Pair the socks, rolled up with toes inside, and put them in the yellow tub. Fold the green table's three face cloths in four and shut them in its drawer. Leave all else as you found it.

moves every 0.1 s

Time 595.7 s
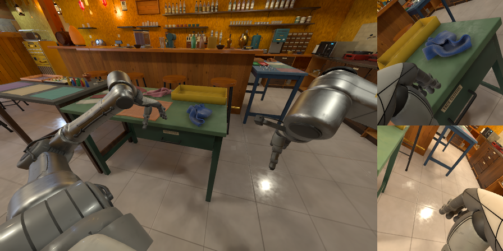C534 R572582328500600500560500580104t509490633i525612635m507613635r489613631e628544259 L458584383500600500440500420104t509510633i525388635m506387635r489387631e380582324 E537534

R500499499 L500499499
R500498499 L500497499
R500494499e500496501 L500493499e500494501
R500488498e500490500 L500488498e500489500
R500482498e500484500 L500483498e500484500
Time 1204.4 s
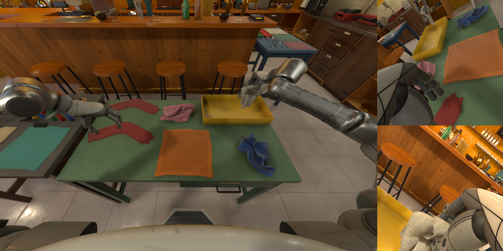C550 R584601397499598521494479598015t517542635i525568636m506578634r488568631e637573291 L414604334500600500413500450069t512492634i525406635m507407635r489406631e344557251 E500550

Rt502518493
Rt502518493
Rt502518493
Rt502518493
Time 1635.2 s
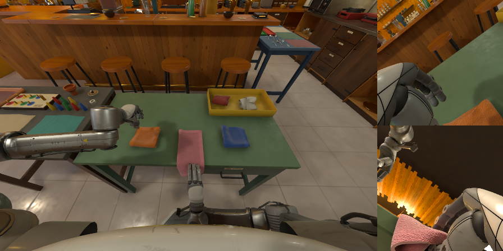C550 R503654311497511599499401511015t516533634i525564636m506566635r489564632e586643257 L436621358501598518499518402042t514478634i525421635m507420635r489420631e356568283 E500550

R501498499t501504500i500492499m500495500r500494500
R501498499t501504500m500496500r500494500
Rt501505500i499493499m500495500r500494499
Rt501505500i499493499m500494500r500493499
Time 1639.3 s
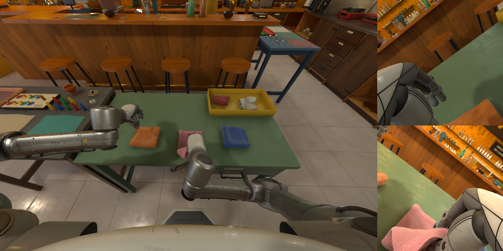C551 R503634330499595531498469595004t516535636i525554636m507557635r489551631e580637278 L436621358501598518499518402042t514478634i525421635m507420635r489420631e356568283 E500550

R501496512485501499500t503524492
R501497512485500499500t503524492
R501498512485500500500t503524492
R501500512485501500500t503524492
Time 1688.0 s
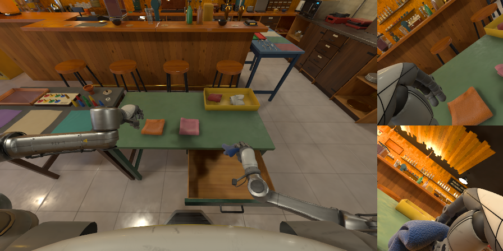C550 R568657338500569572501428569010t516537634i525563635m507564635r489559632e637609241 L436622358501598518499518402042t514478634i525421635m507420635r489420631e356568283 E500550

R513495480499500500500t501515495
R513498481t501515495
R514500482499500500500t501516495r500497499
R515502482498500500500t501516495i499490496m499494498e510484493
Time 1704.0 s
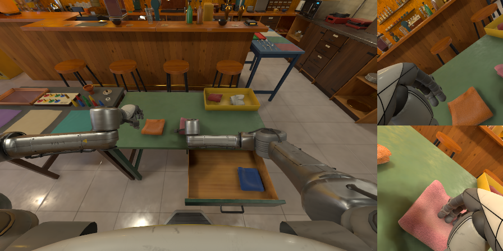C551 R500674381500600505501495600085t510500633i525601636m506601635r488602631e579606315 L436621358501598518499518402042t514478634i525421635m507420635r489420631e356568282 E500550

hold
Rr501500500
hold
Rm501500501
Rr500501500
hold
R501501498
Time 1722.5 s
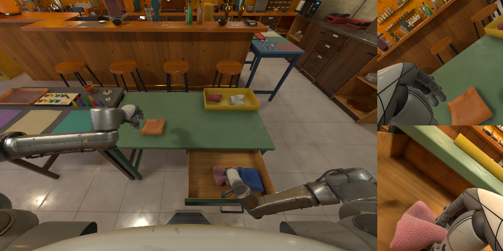C551 R557703314500599514501486599017t515532635i525565636m506565636r489564631e628607276 L436622358501598518499518402042t514478634i525421635m507420635r489420631e356568283 E500550

R501500499498500500500t501506498i499502500m500502500r500503500
R500500499498500500500t501503498i499505500m500505500r500505500e499497506
R500500499498500500500t501504498i499501499m500502499r500501500
R500500499498500500500t500500498i500504499m500505499r500503500
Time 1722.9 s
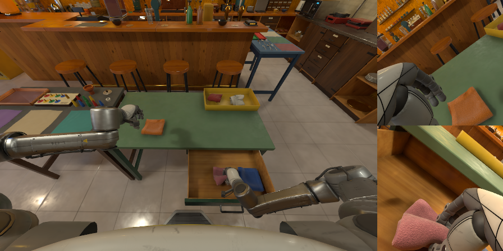C551 R557704314500599511501489599020t516533634i524570635m506570635r489569631e628606277 L436622358501598518499518402042t514478634i525421635m507420635r489420631e356568283 E500550

R500500498497500500500t500499499m500503500
R500500498497500500500t499495499i500506500m500506500r500505500
R500500498498500500500t499495500m500503500
R500500498498500500500t499491500i500504500m500504500r500507500
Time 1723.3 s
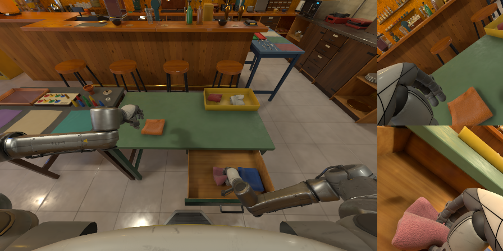C551 R557704313500600508501492600030t515529633i524576635m506576635r489573631e628605278 L436622358501598518499518402042t514478634i525421635m507420635r489420631e356568283 E500550

R500500498498500500500t499494501r500504500
R500499498497500500500t499494501i500504500m500505500r500506500
R500499498497500500500t500498501i500502501m500503501r500503500
R500499498497500500500t499496500i500505500m500505500r500506500
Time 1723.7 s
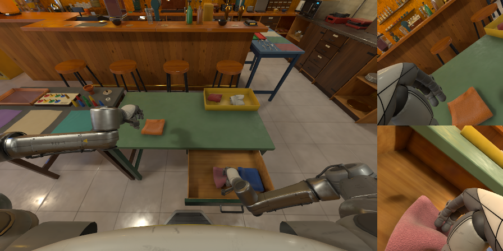C551 R557704313500600504501496600042t514521634i525580635m507580635r489580631e629604279 L436622358501598518499518402042t514478634i525421635m507420635r489420631e356568283 E500550

R500499498497500500500t500499500i500502500m500501500r500502500
R500499499497500500500t499496500i500504500m500504500r500504500
R500499499497500500500t500499500i500501500m500501500r500501500
R500499499497500500500t499496500i500504500m500504500r500504500
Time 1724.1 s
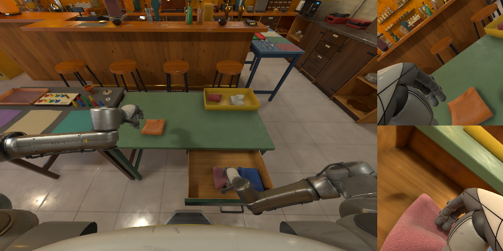C551 R557704312500600499501501600049t513518634i525583635m507584635r489584631e629603280 L436622358501598518499518402042t514478634i525421635m507420635r489420631e356568283 E500550

R500498498497500500500t500499500i500501500m500501500r500501500
R500499498497500500500t499496500i500504500m500504500r500504500
R500499498496500500500t500499500i500501500m500501500r500501500
R500499498496500500500t499496500i500504500m500504500r500504500
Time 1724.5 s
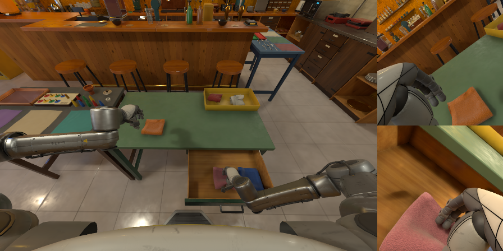C551 R557704312500600494501506600055t513515634i525587635m507587635r488587631e629602281 L436622358501598518499518402042t514478634i525421635m507420635r489420631e356568283 E500550

R500498498497500500500t500499500i500501500m500501500r500501500
R500498497497500500500t499496500i500504500m500504500r500504500
R500498496497500500500t500499500i500501500m500501500r500501500
R500498497497500500500t499496500i500504500m500504500r500504500e500495507
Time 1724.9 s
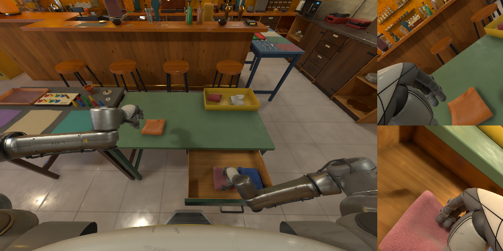C551 R557703310499599490501510599061t512512634i525590635m507590635r488590631e629601282 L436622358501598518499518402042t514478634i525421635m507420635r489420631e356568283 E500550

R500498497497500500500t500499500i500501500m500501500r500501500
R500498497496500500500t499496500i500504500m500504500r500505500
R500498496496500500500t499493500i500507500m500507500r500507500
Rt498490500i500510500m500510500r500510500
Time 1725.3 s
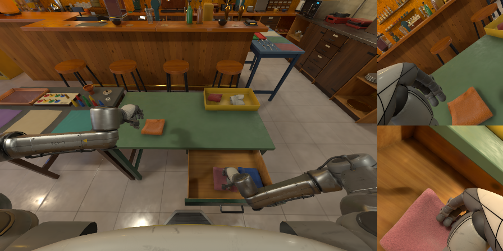C551 R557702309499599485501515599070t512508634i525594635m507594635r488595631e629599284 L436621358501598518499518402042t514478634i525421635m507420635r489420631e356568282 E500550

Rt498489500i500511500m500511500r500510500
Rr500507500
hold
hold
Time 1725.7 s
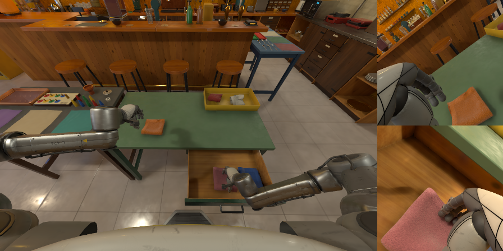C551 R557702309499599484501516599092t510497634i525605635m507605635r488605631e629598284 L436621358501598518499518402042t514478634i525421635m507420635r489420631e356568283 E500550

hold
R500494499 L500501500i500499500r500499500
R500488499i500499500m500499500 L500503502t500502500i500498500m500498500r500498500
R501481499501500500500 L500506504
R501476500502499500500t500505501i500496501m500498500r500499500e506487503 L500508505
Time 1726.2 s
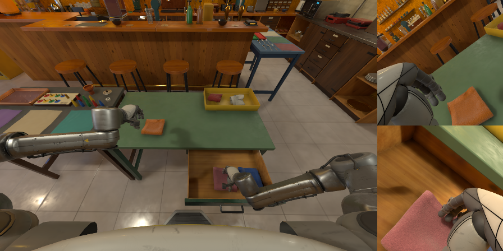C551 R557698309499599484501516599091t510497634i525604635m507604635r488605631e631596284 L436623359501598518499518402045t514480634i525419635m507418635r489418631e356569283 E500550

R501470500503499500500t500501500i500499500m500499500e508483503 L500510506499500501500t500503500i500497500m500497500r500497500
R500468499504500500500i500499500r500497500 L500512507t500501500i500498500m500499500r500499500
R502467497508500500500t499504500i500497500m500498500 L500513508499500500500t499504500i500496500m500496500r500496500
R503467496512500500500t500499499i500499500m500497500r500498500 L501514507t500501500i500499500m500499500r500499500
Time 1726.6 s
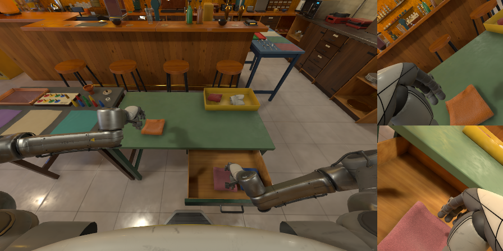C551 R557685309500600492500508600087t510499635i525602636m507603635r488603631e635591282 L436628362500599517499517401049t513482634i525416635m507416635r489416631e358572284 E500550

R504467495514500500500t500501499i500497500m500496500r500497500e510494487 L501513507499500500500t499504500i500496500m500496500r500496500
R505469495514500500500t500501499i500497500m500496500r500496500e508495488 L501514507t500501500i500499500m500499500r500499500
R505473495514500499500t501504500m500497500r500496500e507498487 L501514508499501500500t499504500i500496500m500496500r500496500
R504477494515500500500t501505500i500497500m500496500r500496500e505502486 L501514508499501500500t500501500i500499500m500499500r500499500
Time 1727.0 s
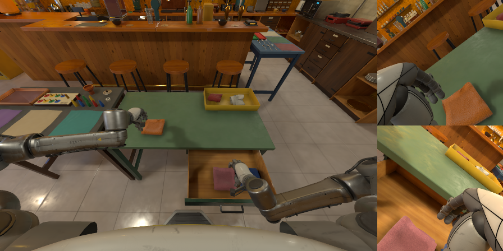C551 R559673308500599511500489599080t511502634i525598636m507598635r488599631e639589277 L436635366500599515498515401055t513485634i525413635m507413635r489413631e360576286 E500550

R502483493515500500500t500502500i500501500m500499500 L500512507499501500500t499504500i500496500m500496500r500496500
R501489492515500500500t500506501i500498500m500498500r500496500 L500513506t500501500i500499500m500499500r500499500
R501493488515500500500t500502500i500500499r500499500 L500512506499500500500t499504500i500496500m500496500r500496500
R500494483515500500500t501504500i500497500m500495500r500496500 L500512506t500502500i500499500m500499500r500499500
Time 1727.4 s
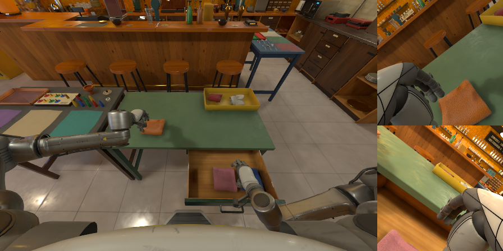C551 R560667306500595532500468595073t511507634i525596636m507596635r488595631e640592271 L436640369500599513498513401061t512488634i525410635m507410635r488410631e362579288 E500550

R500495477514500500500i500496500m500495500e496518485 L501511506500501500500t499505500i500496500m500496500r500496500
R500496473514500500500t501504500i500494500m500495500r500495500e495519484 L501511506500501500500t500502500i500499500m500499500r500498500
R500498471515500500500t501504500m500496500e494521482 L500511506499500500500t499504500i500496500m500496500r500496500
R500498468515500500500t501504500i500495500m500496500r500496500 L499511506499500500500t500502500i500498500m500498500r500498500
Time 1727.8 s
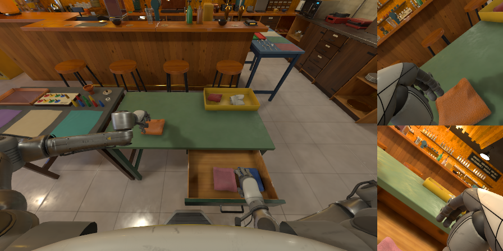C551 R560664297500586551500449586064t512511634i525591635m507590635r488590631e638600264 L436645372500599512497512401068t512491634i525407635m507407635r488406631e364581289 E500550

R500499466515500500500t501504500i500496500m500497500r500497500e495521468 L500511506t499503500i500496500m500496500r500496500
R500500466514500500500t500504500r500496500e497520459 L500512506499501500500r500498500
R500501467514500500500t500509499i500495499m500497499r500497500e496518457 L500513506t500503500i500497500m499497500r500497500
R500503467514500500500t500501500i500498500m500497500e494516459 L500513506i500498500r500498500
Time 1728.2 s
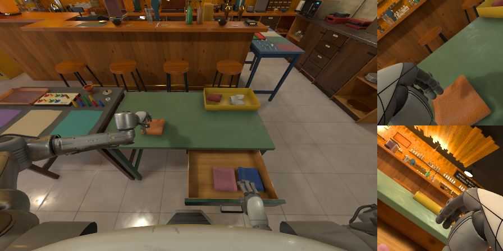C550 R560663285500574567501433574054t513516634i525586635m507587635r489586631e637608249 L436650375500599510496510401075t511495634i525403636m507403635r488403631e366584291 E500550

R500507465514500500500t500503500i500496500m500496500r500497500e492515457 L500514506499500500500t500502499i500498500m500498500r500498500
R499512462513500500500t500502500i500498500m500499500r500496500e490515454 L499516507t500502500i500498500m500498500r500498500
R498517460512500500500t500501500i500499500m500499500r500499500e487516452 L500516507499500500500t500502500
R498521460511500500500t500503500i500497500m500496500r500497500e483516453 L500516506
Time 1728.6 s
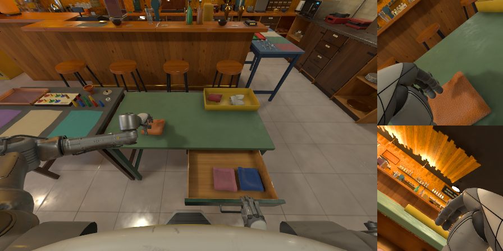C550 R560667270500560580501420560048t513519634i524583635m506584635r489583631e632615230 L436657378501600509496509400080t511497634i525401636m506401635r488400631e369587293 E500550

R499525464511500500500t500501500i500499500m500499500r500497500e479516455 L499516506499500500500t500501500i500499500m500499500r500499500
R499526471512500500500t500507500i500497500m500499500r500495500e476515460 L499516505t500502500i500498500m500498500r500498500
R498527481510500500500t500501500m500498500r500498500e475516470 L500515504499500500500
R498528490508500499500t501504500i500496500m500495500r500497500e475516478 L500515503t500501500
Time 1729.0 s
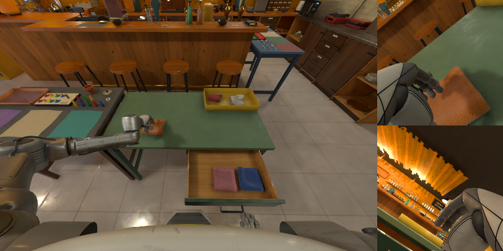C550 R559677259500546589501411546041t514523634i524580635m506581635r489579631e622621214 L436664381501600507496507400084t510499634i525399636m506399635r488398631e371591294 E500550

R498530496506500499500i500496500e474516481 L500514503
R498532499505500500500i500499500m500501500r500497500e473517487 L500512502
R498534499504500500500t500508499i500497500m500499500 L500511501499500500500
R498536500504500500500t500501500i500498500m500497500r500498500 L500511501
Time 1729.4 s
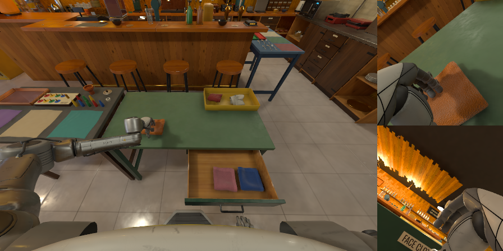C550 R559690258500537593500407537035t515527634i524577635m506579635r489576631e611629209 L436670382501600506496506400084t510499634i525399636m506399635r488398631e374594294 E500550

R499534500503501500500i501500500m500499500 L500509501
R498530501502501500500t500504500i500497500m500498500 L500507500
R499523500501500500500t500500501i500498500m500498500 L500505500e503500503
R499517500501500500500t500503500 L500504499e502499503
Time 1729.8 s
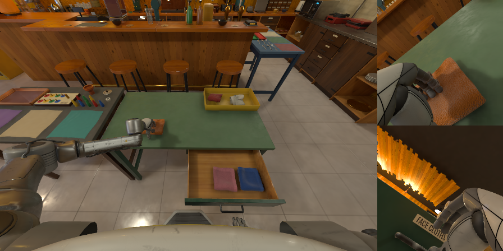C550 R558703258500533595500406533029t515530634i525574635m506575635r489575631e598637210 L436673382501600506496506400084t510499634i525399636m506399635r488398631e375595295 E500550

R500509499t500498500m500499500 Le502500502
R500503500m500499500
hold
hold
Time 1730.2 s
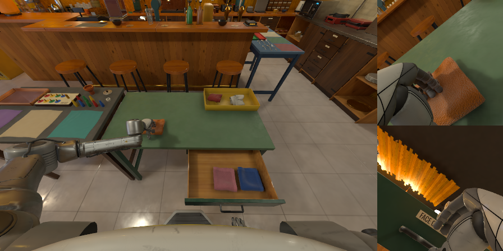C550 R558705259500532595500405532029t515528634i525574635m506574635r489575631e594638211 L436674382501600506496506400084t510499634i525399636m506399635r488398631e375595295 E500550

R500500499
Lm500500501
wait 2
L500500496
L501500493
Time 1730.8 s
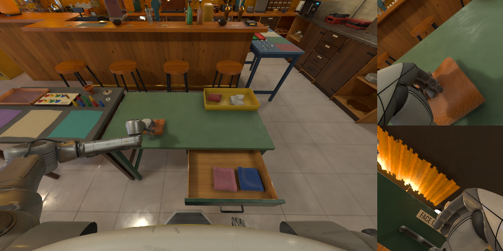C550 R558705259500533595500405533030t515528634i525574635m506574635r489575631e594638211 L436674382501600506496506400085t510499634i525398636m506399636r488398631e375595295 E500550

L501501488500499500500i499500500
L501501485
L501501481500499500500i500502500m501501500
L501500480501499501500t500499500r500501500
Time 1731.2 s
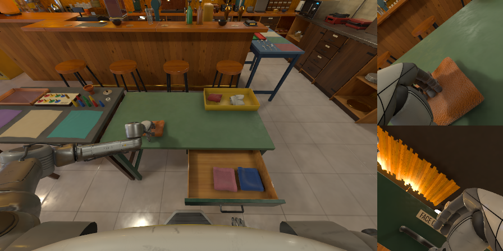C550 R558705258500533595500405533030t515528634i525574635m506574635r489575631e594638211 L437674377501600507497507400085t510499634i524398635m506398636r488398631e373597291 E500550

L501501479501499501500t500497500m500500499r500503500
L501501480501499500500t500491501i500505501m500502500r500505500
L500502480501499500500t500499500i500502500m499500500r501500500
L500501481501499500500t500503499i500501500m500502500r500498500
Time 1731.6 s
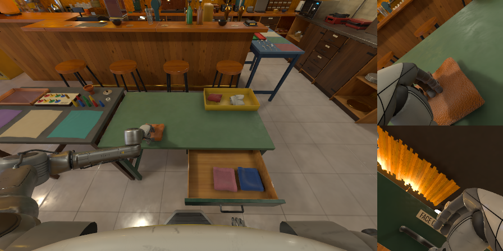C550 R558705259500533595500405533030t515528634i525574635m506574635r489575631e594638211 L437674370500600510498510401079t511494635i525400636m507398635r488401631e371599286 E500550

L501502481502499500500t499505499
L501502482504499500500r500499500e496506487
L501503482507499500500m500502500
L500504483509500500500
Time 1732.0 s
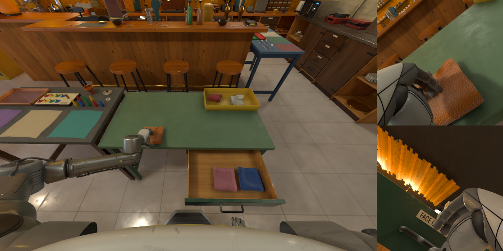C550 R558705259500533595500405533030t515528634i525574635m506574635r489575631e594638211 L437675363500599516500516401084t511499634i525399635m507398635r489399631e369602280 E500550

L500506484510500500500
L500506484511500500500m500502500
L500507483511500500500
L500507482512500500500
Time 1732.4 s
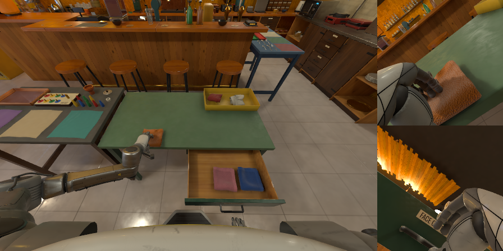C550 R558705259500533595500405533030t515528634i525574635m506574635r489575631e594638211 L437677358499595531499531405084t511499634i525399635m507399635r489399631e369609270 E500550

L500506481512500500500
L500506481511500500500e501512476
L500505483510500499500e501509481
L501505484508500499500m500502500
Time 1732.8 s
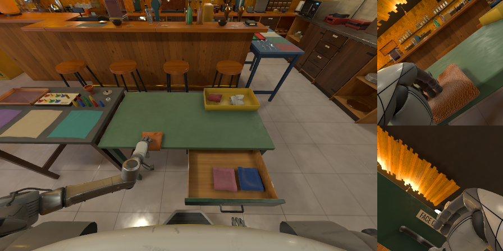C550 R558705259500533595500405533030t515528634i525574635m506574635r489575631e595638211 L437679351500589546500546411084t511499634i525399635m507399635r489399631e369614260 E500550

L501504486506500500500
L501503490505501500500
L500502494
L500501497i499502501m500502501
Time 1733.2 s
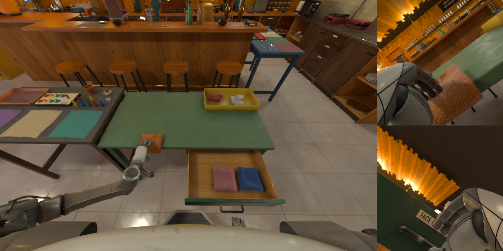C550 R558705259500533595500405533030t515528634i525574635m506574635r489575631e595638211 L437680348500585552499552415084t511499634i525398635m507399635r489399631e370616256 E500550

hold
hold
hold
Li500503500m500502500
hold
hold
Lm500502499
hold
hold
hold
Li501502500
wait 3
Lm500501501
L500499500501500500500
L500498500503499500500i500501500
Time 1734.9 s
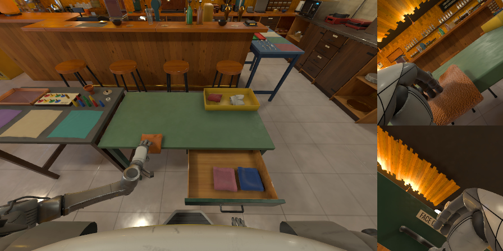C550 R558705259500533595500405533030t515528634i525574635m506574635r489575631e595638211 L437679348500585553499553415083t511499634i525400635m506400636r489399631e370616255 E500550

L499497501505499500500
L499496503506500500500
L500497507506500500500i499501500
L501498510506500500500t500499500i499500500
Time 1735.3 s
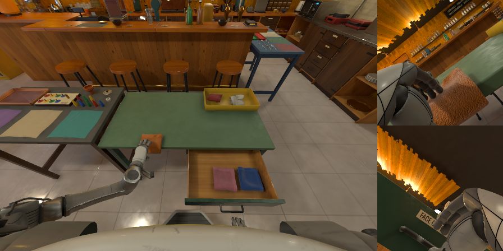C550 R558705259500533595500405533030t515528634i525574635m506574635r489575631e595638211 L437678350500580559500559420082t511499634i525400635m506401636r489399631e371617255 E500550

L502499513506500500500m500499499
L502499514506500500500m500500499r500501500
L502499512506500500500
L502499509506500500500t500498500i500502500m500502500
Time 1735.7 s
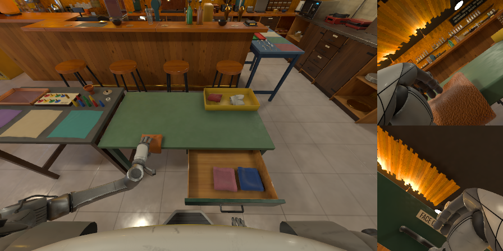C550 R558705259500533594500406533030t515528634i525574635m506574635r489575631e595638211 L438678355500575566500566425081t511498634i524400635m506400635r489399631e374620257 E500550

L501498505505500500500t500495500r500505500
L500497502t500490500i500505500m500503500r500507500
L499496501501500500500t500497500i501502500m500503500r500502500
L500496501501500500500t500497500i500502500m500502500r500502500
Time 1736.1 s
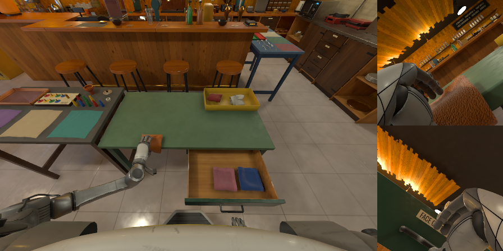C550 R558705259500533595500405533030t515528634i525574635m506574635r489575631e595638211 L438677357500572569500569428072t512492634i525404635m506403635r489405631e375620258 E500550

L500495500t500492500i500505500m500503500r500505500
L500495500501500500500t501496500i500503500r500503500
L499495500t500499500i500501500m500501500r500503500
L499495500t500494500i500503500m500502500r500504500
